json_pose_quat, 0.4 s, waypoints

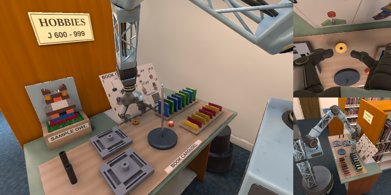R 699 -1 46, -3 -8 -100, -25 -97 8, 48, tips 0 -37 158, 30 125 157, 0 34 160, -30 125 157. Camera 182 450 499, 62 -66 -43, -74 -67 -5
{"arm": {"position": [0.699, -0.001, 0.046], "rotation": [0.040, 0.991, -0.126, -0.009], "gripper": 0.048, "thumb": [0.000, -0.037, 0.158], "index": [0.030, 0.125, 0.157], "middle": [0.000, 0.034, 0.160], "ring": [-0.030, 0.125, 0.157]}}

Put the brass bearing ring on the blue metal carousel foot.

{"arm": {"position": [0.701, -0.001, 0.010]}}
